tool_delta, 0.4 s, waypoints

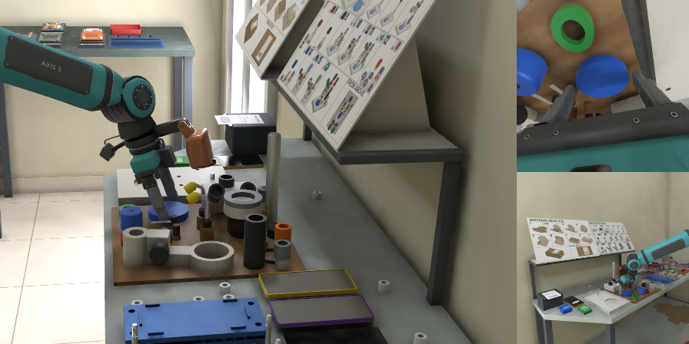R -156 604 1404, 34 94 -3, 7 0 100, 90. Camera 637, 1 35 94, 100 -4 0

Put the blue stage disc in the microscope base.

R500501500500500500480
